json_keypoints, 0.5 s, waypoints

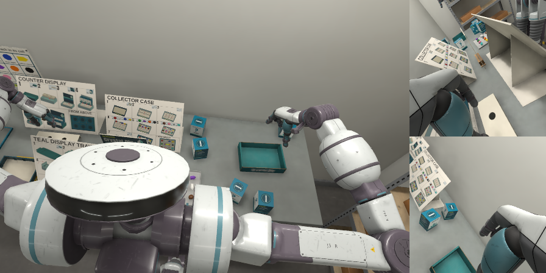R 502 -476 415, 0 0 -100, 87 49 0, 78, tips 21 -11 153, 22 121 155, 9 54 93. L 580 660 155, -1 -1 -100, -1 100 -1, 38, tips 22 -18 153, 22 -98 155, 8 -54 93. Base. Camera -182 -127 1269, 58 -4 -81, 7 -99 9
{"right": {"points": [501.5, -476.1, 534.7, 458.8, -500.0, 414.6, 544.2, -451.4, 414.7], "thumb": [21.2, -11.1, 152.7], "index": [22.1, 121.3, 155.3], "middle": [8.6, 54.0, 93.5]}, "left": {"points": [580.7, 661.3, 274.9, 579.6, 689.2, 154.6, 580.4, 631.0, 155.2], "thumb": [21.6, -17.8, 153.3], "index": [21.8, -98.4, 154.5], "middle": [8.4, -54.4, 92.8]}, "base": [0.0, 0.0, 0.000]}

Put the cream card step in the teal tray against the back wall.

{"right": {"points": [501.9, -475.6, 534.6, 458.8, -499.7, 414.6, 544.8, -450.8, 414.7], "thumb": [21.1, -10.7, 152.7], "index": [21.9, 126.6, 153.4], "middle": [8.6, 54.0, 93.4]}, "left": {"points": [576.6, 649.8, 189.1, 576.3, 679.0, 69.1, 577.6, 620.7, 69.1], "thumb": [21.8, -17.8, 153.3], "index": [21.8, -98.6, 154.6], "middle": [8.4, -54.0, 92.9]}}
